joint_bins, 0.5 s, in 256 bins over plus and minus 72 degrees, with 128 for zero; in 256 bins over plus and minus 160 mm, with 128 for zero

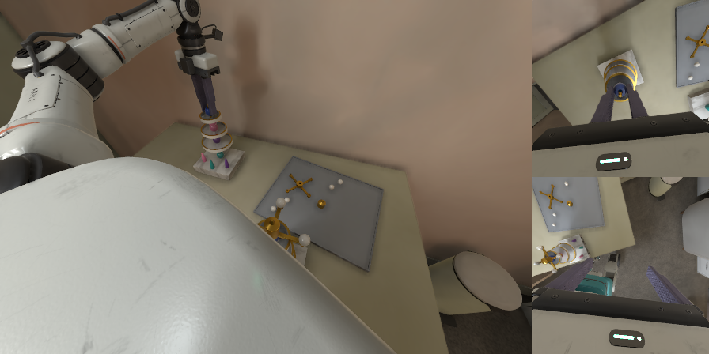R joints 157 38 -115 101 -37 102 -123, 325 -181 474, 0 0 -100, 0 -100 0, 128. L joints 114 80 -101 72 90 -103 1, 402 606 255, -1 0 -100, 16 -99 0, 30. Torso joints 356. Base. Head 45 49. Camera 126 55 562, 47 46 -75, 70 -71 0

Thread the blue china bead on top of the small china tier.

128 128 128 128 128 128 128 255 126 129 128 129 129 131 128 89 128 128 128 128 128 128
